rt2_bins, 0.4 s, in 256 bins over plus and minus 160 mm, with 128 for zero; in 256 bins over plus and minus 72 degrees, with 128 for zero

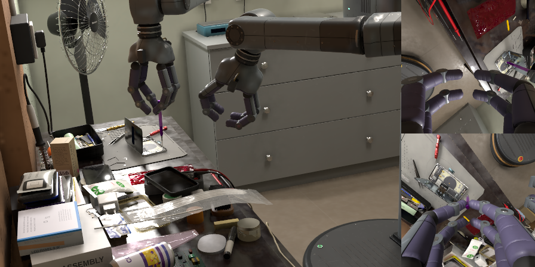R 728 31 142, 2 -1 -100, -77 64 -2, 2, tips 22 -11 175, 22 10 175, -22 13 175, -22 -12 175. L 570 97 94, 28 -32 -90, 77 -48 41, 20, tips 22 19 156, 22 -19 156, -22 -19 156, -22 19 156. Camera 992 1533 564, -23 -92 -32, -96 27 -8

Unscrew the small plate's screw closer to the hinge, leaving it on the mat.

0 115 130 121 128 130 54 255 128 128 128 128 128 128 128 128 128 128 128 128 128 128 128 128 128 128 222 128 128 128 128 128 128 128 128 128 128 128 128
